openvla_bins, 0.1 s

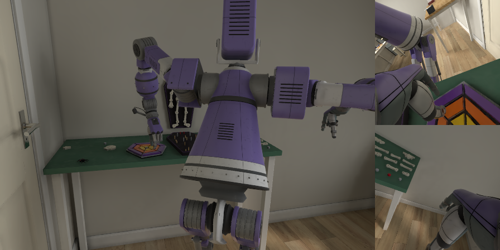R 646 32 1141, -1 97 25, 11 -25 96, 72, tips 15 -12 123, 15 106 124, 6 44 74, -10 40 66. L -175 103 1269, -6 95 30, -47 -29 83, 13, tips 14 -26 124, 15 -67 125, 7 -42 72, -10 -40 66. Base. Camera 469, 1 -97 -25

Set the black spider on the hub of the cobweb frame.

128 128 128 128 128 128 190 128 128 128 128 128 128 128 128 128 128 128 128 128 125 127 128 128 128 36 128 128 128 128 128 128 128 128 128 128 128 128 128 128 128
